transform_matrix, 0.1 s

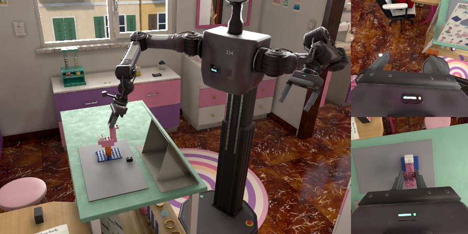R 514 -376 189, 36 -21 -91, -50 -86 0, 31. L 257 419 465, 56 -11 -82, -33 -94 -10, 110. Base. Camera 1404 782 961, -69 -57 -45, -64 76 2
right matrix: 0.786 -0.503 0.358 0.514 -0.456 -0.864 -0.214 -0.376 0.417 0.005 -0.909 0.189; gripper: 0.031
left matrix: 0.762 -0.332 0.556 0.257 -0.329 -0.938 -0.108 0.419 0.557 -0.101 -0.824 0.465; gripper: 0.110
base: 0.000 0.000 0.000

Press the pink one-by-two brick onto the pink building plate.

right matrix: 0.787 -0.504 0.357 0.514 -0.459 -0.864 -0.208 -0.376 0.413 0.000 -0.911 0.187; gripper: 0.044
left matrix: 0.763 -0.331 0.555 0.257 -0.330 -0.938 -0.107 0.419 0.556 -0.101 -0.825 0.465
